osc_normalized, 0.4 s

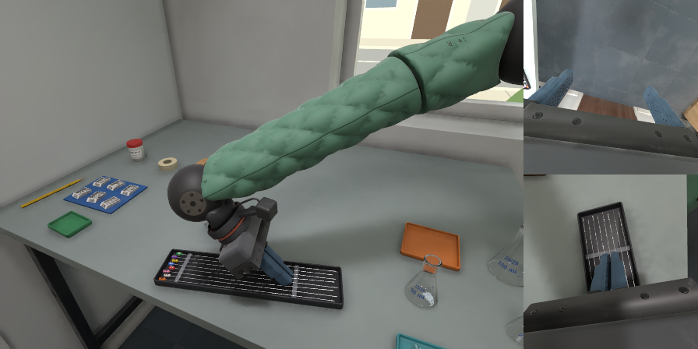R 758 -449 26, -64 -11 -76, -17 99 0, 4. L 714 -44 299, 0 0 -100, 0 100 0, 110. Camera 660 -105 435, 31 -81 -50, -94 -34 -3

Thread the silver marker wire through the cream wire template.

[-0.001, 0.000, -0.022, -0.006, -0.002, 0.001, 0.87, 0.000, -0.001, 0.001, 0.000, 0.000, 0.000, -1.00]
